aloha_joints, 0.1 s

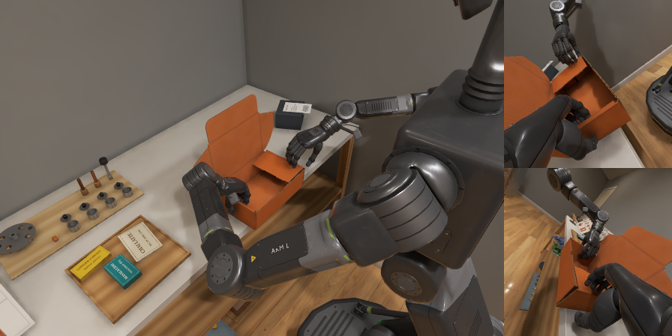R joints 29 54 -50 103 100 -36 -56, 417 -147 901, 18 32 -93, 33 87 37, 51, tips 15 14 125, 21 79 125, 4 80 125, -12 81 122, -27 82 109. L joints 43 28 -48 75 82 -73 -64, 473 113 862, 0 -4 -100, 0 100 -4, 27, tips 15 -29 123, 21 -70 125, 4 -71 125, -12 -72 121, -27 -70 110. Torso joints 381. Base. Camera -68 613 1639, 53 -56 -64, -75 -66 -5
[0.758, 0.494, -0.838, 1.311, 1.437, -1.270, -1.115, 0.28, 0.015, -0.029, 0.123, 0.021, -0.070, 0.125, 0.004, -0.071, 0.125, -0.012, -0.072, 0.121, -0.027, -0.070, 0.110, 0.512, 0.947, -0.881, 1.793, 1.738, -0.631, -0.976, 0.53, 0.015, 0.014, 0.125, 0.021, 0.079, 0.125, 0.004, 0.080, 0.125, -0.012, 0.081, 0.122, -0.027, 0.082, 0.109, 0.381, 0.000, 0.000, 0.000]

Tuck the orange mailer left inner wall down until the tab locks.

[0.759, 0.491, -0.838, 1.303, 1.439, -1.270, -1.120, 0.09, 0.016, -0.037, 0.121, 0.021, -0.063, 0.124, 0.004, -0.068, 0.124, -0.012, -0.071, 0.121, -0.027, -0.068, 0.110, 0.525, 0.932, -0.912, 1.757, 1.697, -0.651, -0.943, 0.37, 0.016, 0.014, 0.124, 0.021, 0.079, 0.125, 0.003, 0.067, 0.126, -0.012, 0.081, 0.122, -0.027, 0.083, 0.109, 0.380, 0.000, 0.000, 0.000]
